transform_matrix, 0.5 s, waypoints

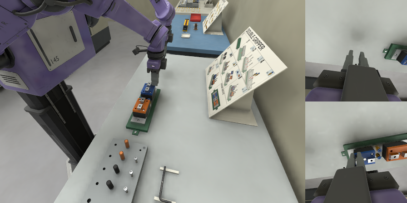R 442 117 93, -1 0 -100, 4 -100 0, 8. L 429 342 122, 0 0 -100, 0 -100 0, 21. Base. Camera 580 -408 471, -20 71 -68, 96 27 0
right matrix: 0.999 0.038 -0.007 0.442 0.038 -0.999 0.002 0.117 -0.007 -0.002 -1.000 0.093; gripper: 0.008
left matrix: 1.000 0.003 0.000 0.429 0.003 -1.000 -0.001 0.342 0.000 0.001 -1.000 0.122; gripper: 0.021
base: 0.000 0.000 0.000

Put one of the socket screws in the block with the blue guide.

right matrix: 0.999 0.038 -0.006 0.442 0.038 -0.999 0.003 0.117 -0.006 -0.003 -1.000 0.086; gripper: 0.000
left matrix: 1.000 0.003 0.001 0.428 0.003 -1.000 -0.001 0.342 0.001 0.001 -1.000 0.122
